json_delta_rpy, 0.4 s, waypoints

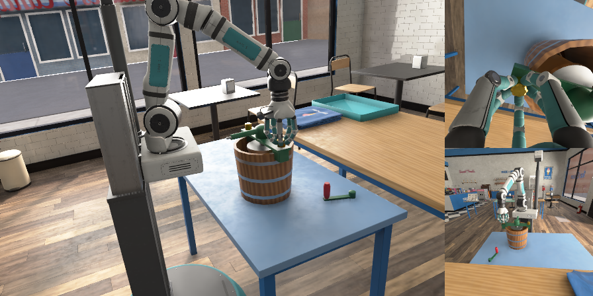R 452 -101 992, 0 0 -100, 45 89 0, 21, tips 0 -17 145, 17 -5 145, 11 15 145, -11 15 145, -18 -5 145. Base. Camera 38 -1109 1412, 18 91 -37, 97 -23 -10

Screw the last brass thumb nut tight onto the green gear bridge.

{"arm": {"position": {"x": 0.8, "y": 0.8, "z": -2.4}, "rotation": {"roll": 0.0, "pitch": -0.1, "yaw": -48.7}, "grip": 0.04, "thumb": {"thumb_x": 0.0, "thumb_y": 23.9, "thumb_z": -16.0}, "index": {"index_x": -32.0, "index_y": 7.9, "index_z": -24.0}, "middle": {"middle_x": -23.9, "middle_y": -26.1, "middle_z": -27.0}, "ring": {"ring_x": 19.9, "ring_y": -29.2, "ring_z": -26.1}, "little": {"little_x": 31.9, "little_y": 13.1, "little_z": -26.0}}}
